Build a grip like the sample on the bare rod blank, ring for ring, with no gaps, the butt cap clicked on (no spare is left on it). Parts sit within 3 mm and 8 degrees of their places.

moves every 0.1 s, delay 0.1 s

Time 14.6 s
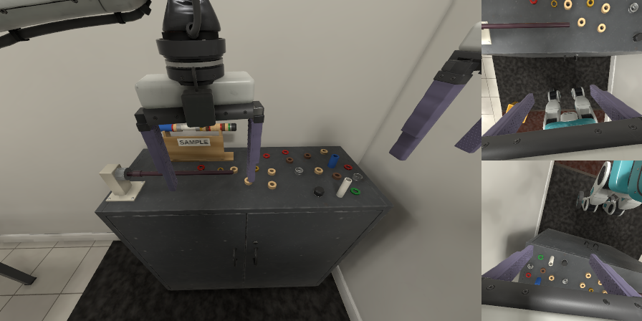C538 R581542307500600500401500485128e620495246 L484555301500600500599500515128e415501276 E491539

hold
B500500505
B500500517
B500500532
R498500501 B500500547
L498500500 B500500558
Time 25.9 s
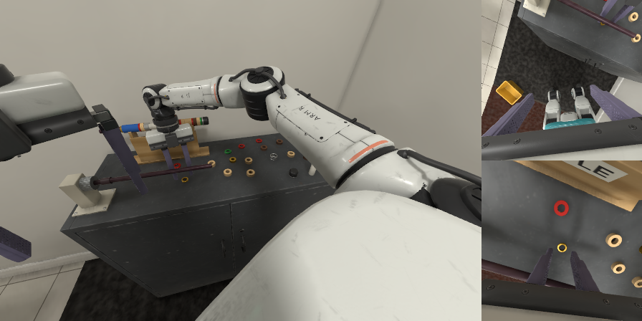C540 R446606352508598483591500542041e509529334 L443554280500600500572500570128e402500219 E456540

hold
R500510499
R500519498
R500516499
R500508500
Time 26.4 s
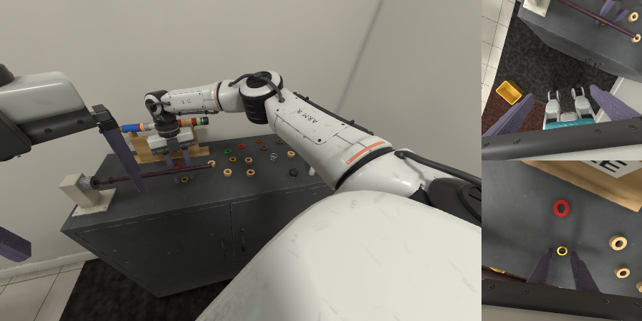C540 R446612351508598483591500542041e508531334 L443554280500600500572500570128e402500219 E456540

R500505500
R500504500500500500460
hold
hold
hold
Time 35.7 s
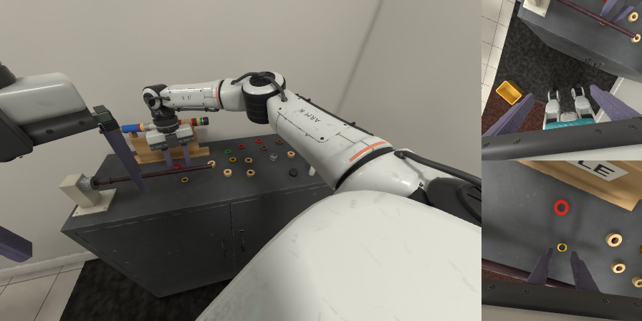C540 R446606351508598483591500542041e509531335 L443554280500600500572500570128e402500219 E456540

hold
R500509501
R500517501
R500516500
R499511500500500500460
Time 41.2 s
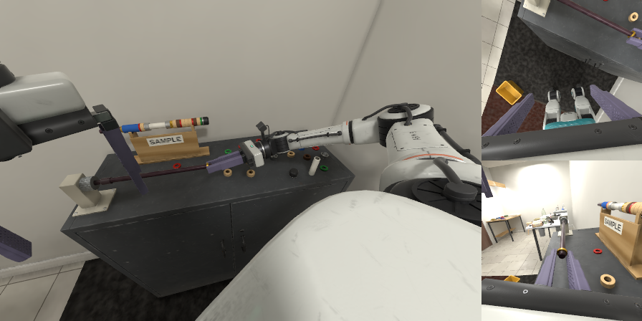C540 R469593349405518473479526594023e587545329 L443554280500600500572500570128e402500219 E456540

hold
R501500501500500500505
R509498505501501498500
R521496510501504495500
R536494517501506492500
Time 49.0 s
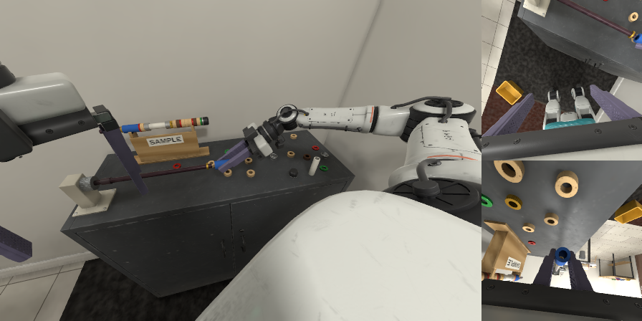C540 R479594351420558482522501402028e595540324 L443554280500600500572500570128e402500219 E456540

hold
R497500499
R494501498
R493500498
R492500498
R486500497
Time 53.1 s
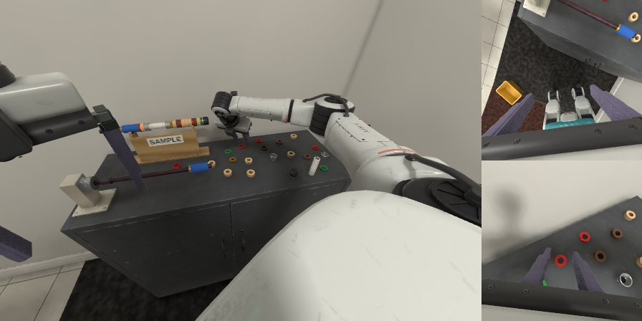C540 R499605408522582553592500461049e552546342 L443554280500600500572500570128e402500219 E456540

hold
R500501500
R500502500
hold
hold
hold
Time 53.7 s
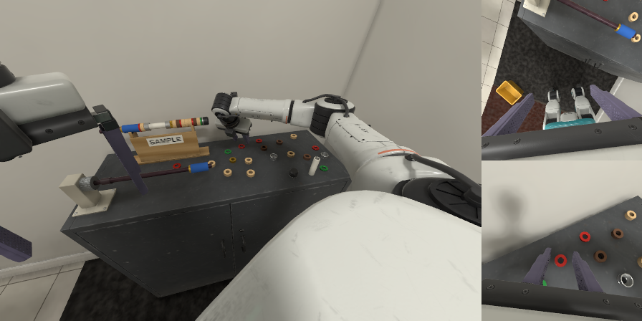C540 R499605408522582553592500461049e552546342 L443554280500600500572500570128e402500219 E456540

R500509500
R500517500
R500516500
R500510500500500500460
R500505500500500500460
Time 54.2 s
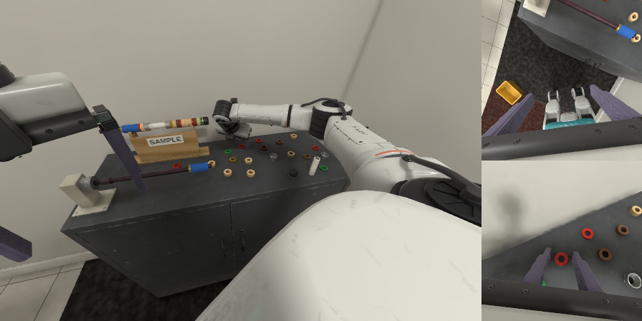C540 R499611408522582553592500461049e552548342 L443554280500600500572500570128e402500219 E456540

R500502499500500500460
R500502500500500500460
hold
hold
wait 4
R499490495495503505500
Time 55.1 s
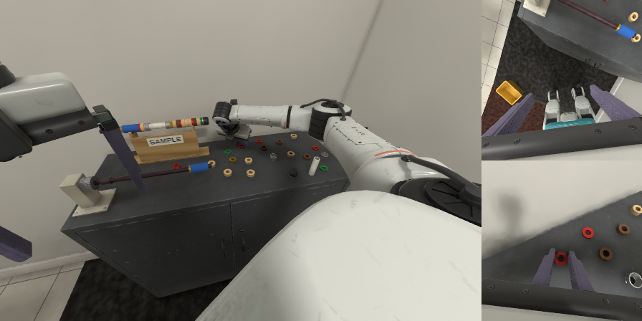C540 R499612408522582553592500461030e552548342 L443554280500600500572500570128e402500219 E456540

R496478488491506511500
R492471475485511518500
R489473462479515524500
R486478455476516527500
R484483451476516528500
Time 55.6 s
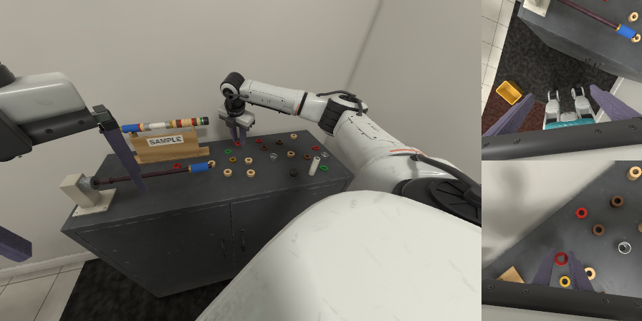C540 R494599392497597523578517439030e561544341 L443554280500600500572500570128e402500219 E456540

R483487449476516528500
R483489449475516528500e540499486
R482492449475516529500
R481495450475517529500
R480498452475516529500
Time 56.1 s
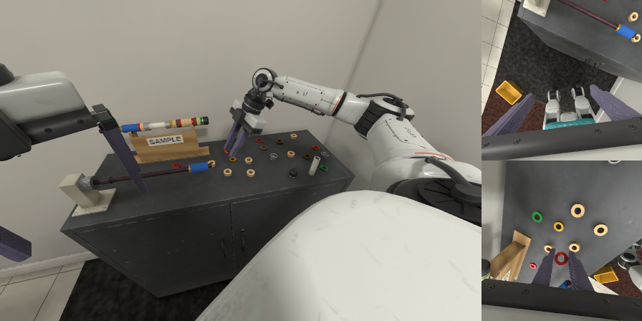C540 R484593364448585489544516412030e582544332 L443554280500600500572500570128e402500219 E456540

R480500458477515528500
R484502471482512521500
R490504484487509514500
R495504493493505507500
hold
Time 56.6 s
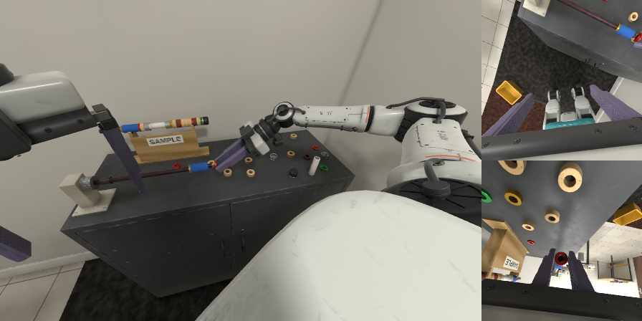C540 R477594351420558482522500403030e594541325 L443554280500600500572500570128e402500219 E456540

R500501500
hold
R499500500
R497500499
R494500498
R492500499
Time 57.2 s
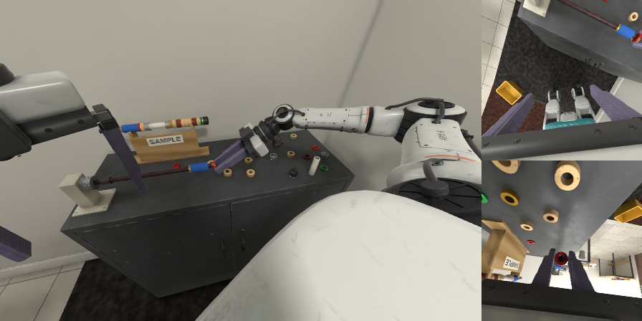C540 R475594350420558482522500403030e593542325 L443554280500600500572500570128e402500219 E456540

R492500499
R489500497
R485501496
R490501497500500500500
R497501499
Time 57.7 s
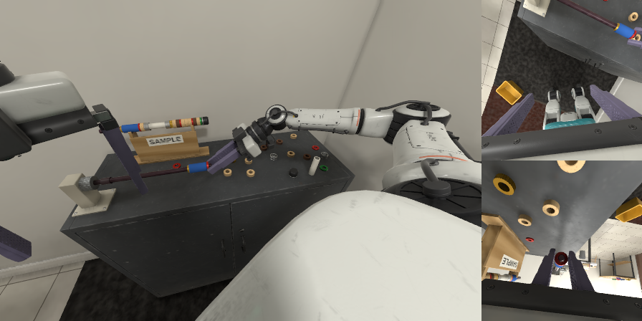C540 R470594349420558482522500403030e590544328 L443554280500600500572500570128e402500219 E456540

hold
hold
R500501499500500500518
hold
hold
hold
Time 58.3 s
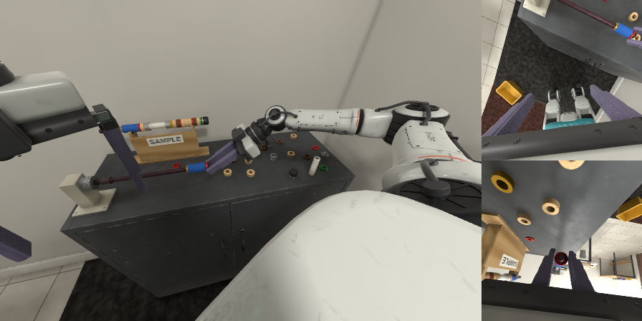C540 R470594349420557482522500402030e590544328 L443554280500600500572500570128e402500219 E456540

hold
hold
R502499502500499499500
R509495505502499492500
R519492510505499483500
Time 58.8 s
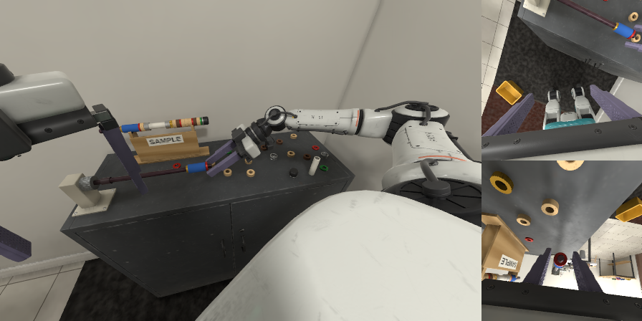C540 R471594349422559481523500403048e589544328 L443554280500600500572500570128e402500219 E456540

R528495519508498472500
R535501527511498464500
R538506532512498460500
R538509533512498459500e450498524
R537512533512498458500e447495521
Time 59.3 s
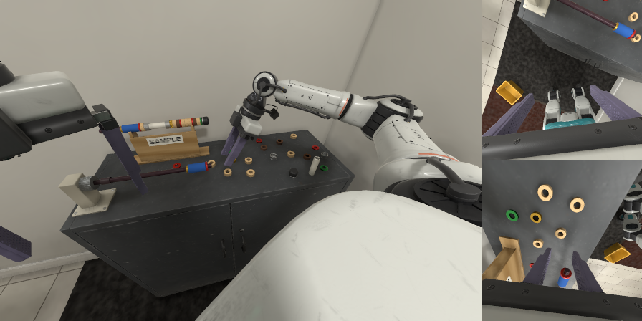C540 R488594362469595493527502404048e573544337 L443554280500600500572500570128e402499219 E456540

R535514532512498458500
R532517529512498458500
R528518525512498460500e447493508
R519515517510498468500e456488504
R511511511507498479500e469493501
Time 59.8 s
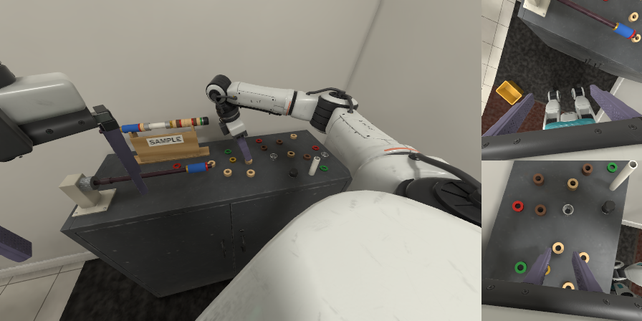C540 R505603377542590514531500405048e545540343 L443554280500600500572500570128e402500219 E456540

R506507505504499489500e483498500
hold
hold
hold
hold
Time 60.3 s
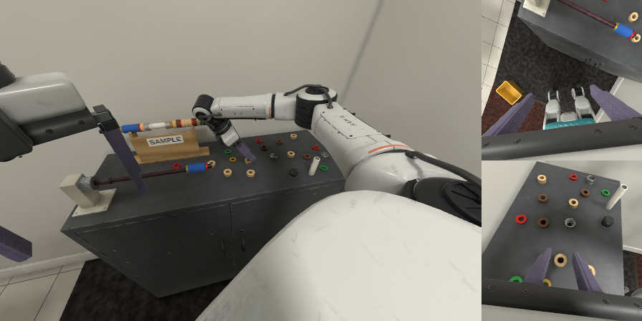C540 R507605379554582519532500405048e541540343 L443554280500600500572500570128e402500219 E456540

hold
R500499500
hold
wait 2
R500510500e499500500
R500518500e497499500
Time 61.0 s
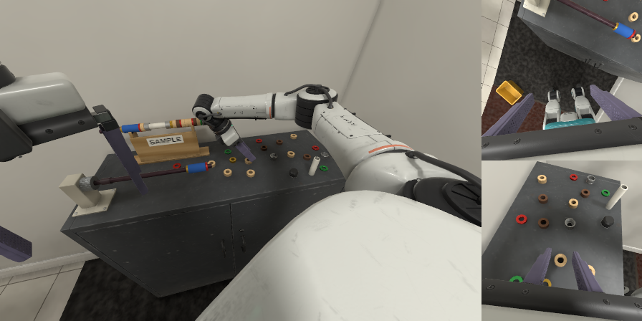C540 R507606379554582519532500405048e541540343 L443554280500600500571500570128e402500219 E456540

R500516500
R500510500500500500460
R500506500500500500460
R499502500500500500460
hold
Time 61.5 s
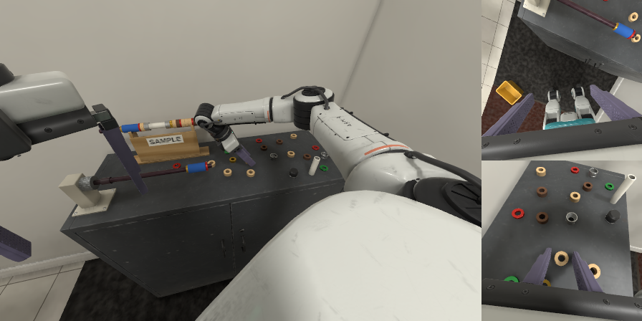C540 R507611379555582518532500405040e540540343 L443554280500600500572500570128e402500219 E456540

R500500500500499500460
hold
hold
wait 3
R498488497498502506500
R495477494495503512500
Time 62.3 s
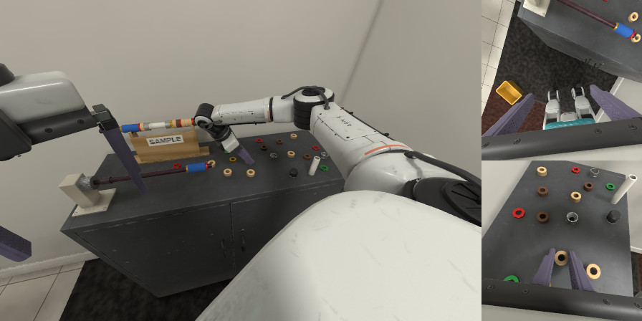C540 R507611379554582518533500405030e542539343 L443554280500600500572500570128e402500219 E456540

R490473487490504521500
R484475481487506528500
R479478477486507532500
R476482475485506533500
R475487474485506533500
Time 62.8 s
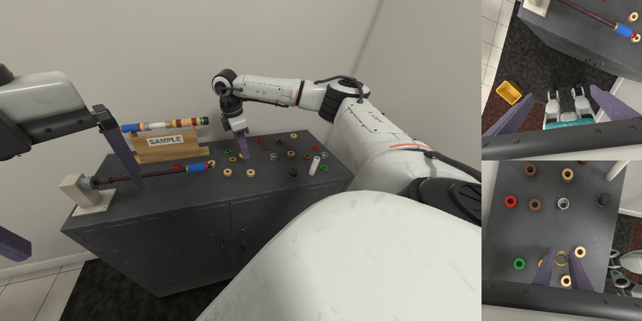C540 R499597370510599497525494403030e562537341 L443554280500600500572500570128e402500219 E456540

R474490474485507533500
R474492474484506533500
R474495474484506534500
R473498475485507534500
R475500478486507532500
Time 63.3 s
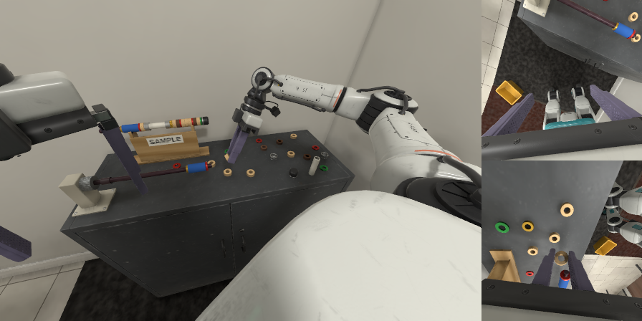C540 R484593356449582473521481404030e583541332 L443554280500600500572500570128e402500219 E456540

R480503485489505525500
R487505492493504517500
R493505497496502508500
hold
R500501500500500500500
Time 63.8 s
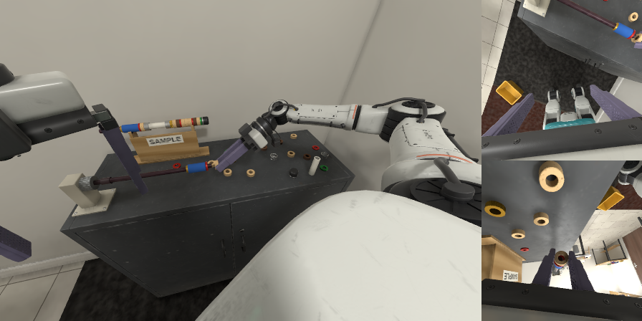C540 R477594350424556467522474406030e588543329 L443554280500600500572500570128e402500219 E456540

hold
R500500499
R497500499
R494500499
R493500499
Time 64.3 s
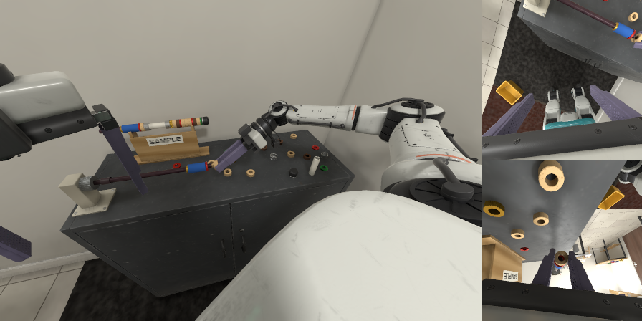C540 R476594350424556467522474406030e587543329 L443554280500600500572500570128e402500219 E456540

R492500498
R486500496
R480501494
R486501496e491499506
R495501498
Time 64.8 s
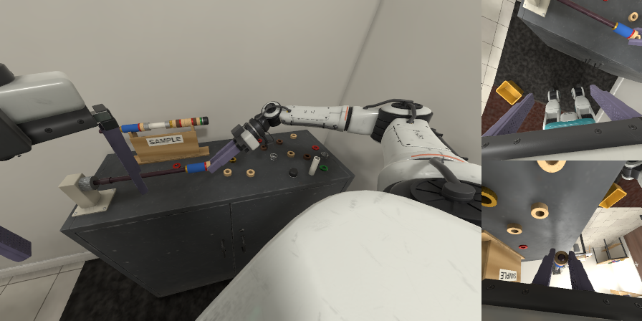C540 R469594348424556467522474406030e583544332 L443554280500600500572500570128e402500219 E456540

hold
hold
R501501499500500500518
hold
hold
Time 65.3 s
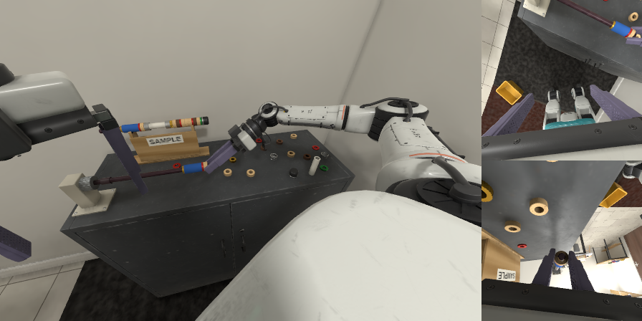C540 R468594348423555468521475406030e583544332 L443554280500600500572500570128e402500219 E456540

hold
hold
hold
R502499502500499499500
R513496506503498496500
R526492510507496491500
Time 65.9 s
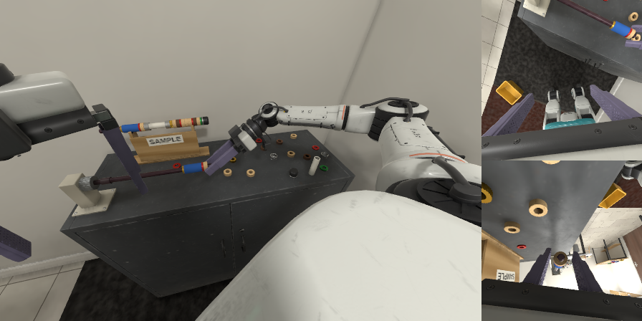C540 R470594348425557467522474406048e584543332 L443554280500600500572500570128e402500219 E456540

R542493514510493486500
R554496518512492483500
R560499521513491481500
R562501521513491481500
R562503520512492482500
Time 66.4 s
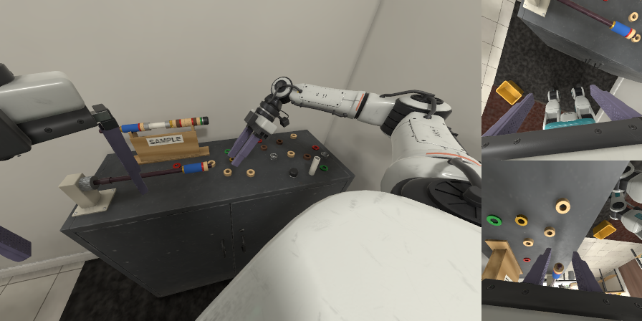C540 R496591358449582473530488405048e589539328 L443554280500600500572500570128e402500219 E456540

R562504520512492482500
R562504521513491482500
R562505521513491482500
R562506520512492482500
R562507520512492481500
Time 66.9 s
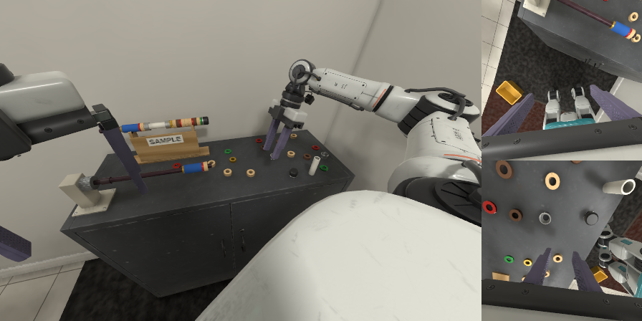C540 R530593369482598490541498409048e596537323 L443554280500600500572500570128e402500219 E456540

R562507520513491481500
R562507520513491482500
R562508520513491481500
R561509521513491480500
R560511521514490479500e516497481
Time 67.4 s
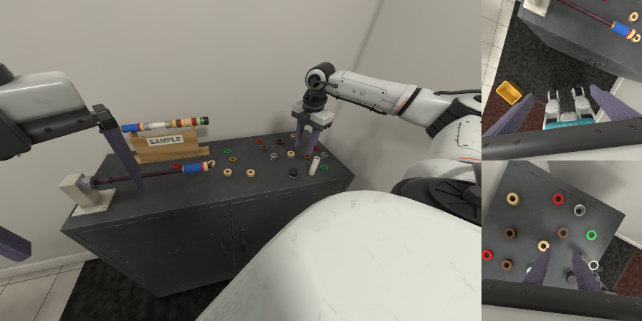C540 R565598380516598514556502417048e604535314 L443554280500600500572500570128e402500219 E456540

R557512519515490479500e515498480
R543512514513492482500
R526511508510494487500
R511506504506496493500
hold
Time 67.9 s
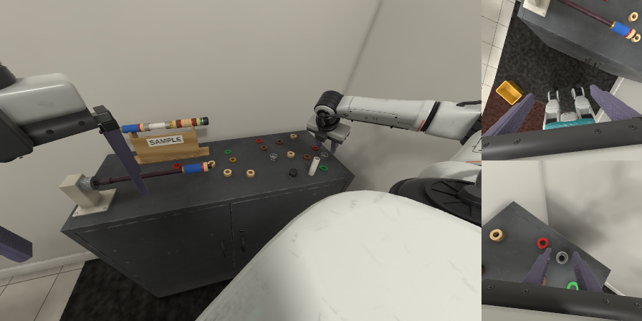C540 R588604388541582538568500427048e609534307 L443554280500600500572500570128e402500219 E456540

hold
hold
R500512500
R500522500
R500519500
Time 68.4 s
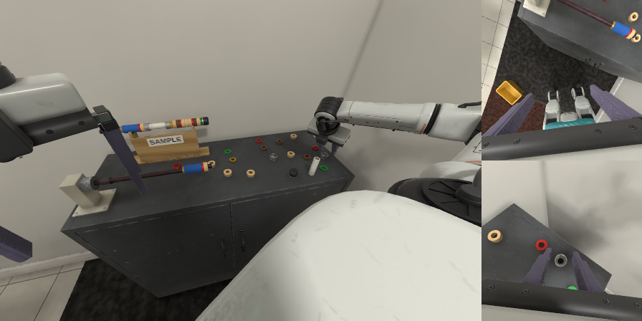C540 R588607388542582539568500427048e609534308 L443554280500600500572500570128e402500219 E456540

R500511500500500500460
R500505499500500500460
R500502500500500500460
hold
R500501500500500500460
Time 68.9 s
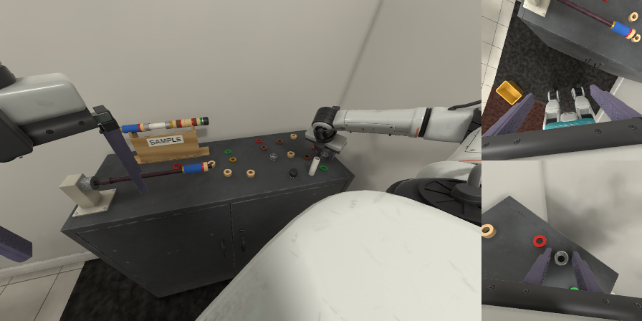C540 R588612388542582539568500427036e608534309 L443554280500600500572500570128e402500219 E456540

R500501500499500500471
hold
R500501500500500500500
hold
hold
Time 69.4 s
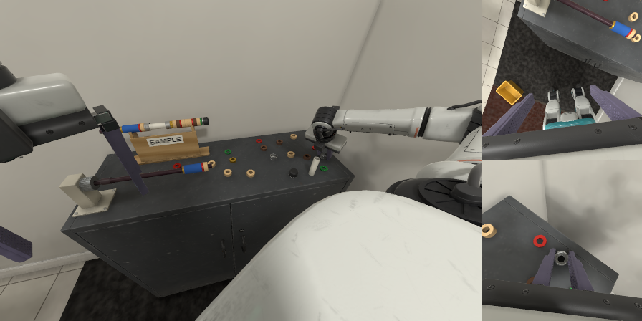C540 R588612388542582539568500427029e608534309 L443554280500600500572500570128e402500219 E456540

hold
hold
R492489497
R481478493
R465476487499501501500
R450479483498501503500
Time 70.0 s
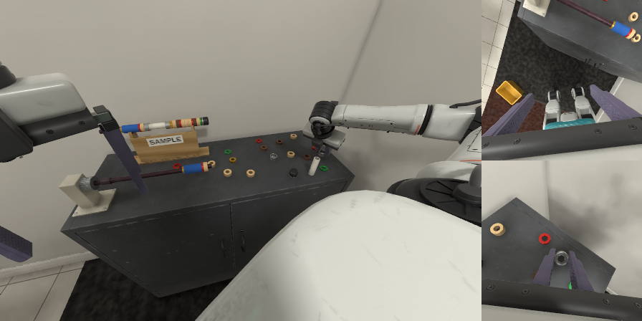C540 R579604385541582539568501427029e607535310 L443554280500600500572500570128e401500219 E456540

R442483481494503510500
R438488479490506518500
R436491478487507523500
R434493477486508525500
R432494477486508527500
